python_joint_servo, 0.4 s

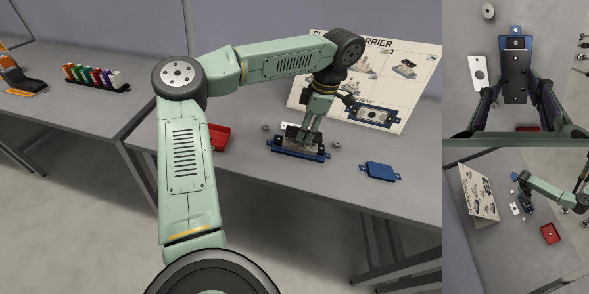R joints -11 108 86 91 72 93 33, 655 -319 88, 0 0 -100, -91 41 0, 49. Torso joints 618. Camera 235 -8 497, 68 -7 -73, -11 -99 0
arm.servo_j([-0.193, 1.890, 1.504, 1.592, 1.250, 1.624, 0.579])
arm.gripper.move(0.049)
torso.move(0.618)

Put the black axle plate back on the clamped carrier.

arm.servo_j([-0.195, 1.869, 1.525, 1.611, 1.271, 1.601, 0.571])
arm.gripper.move(0.040)
